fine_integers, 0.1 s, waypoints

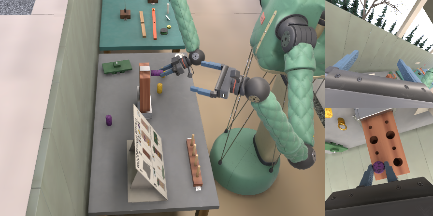R 691 81 256, 88 3 -47, -1 100 5, 31. L 615 617 692, 89 -45 -7, -43 -88 22, 110. Camera 856 1574 1527, -8 -69 -72, -100 8 4
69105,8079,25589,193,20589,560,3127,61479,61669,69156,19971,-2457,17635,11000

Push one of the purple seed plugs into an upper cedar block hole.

69755,8112,25595,205,20583,563,2631,61498,61675,69127,19968,-2469,17645,11000
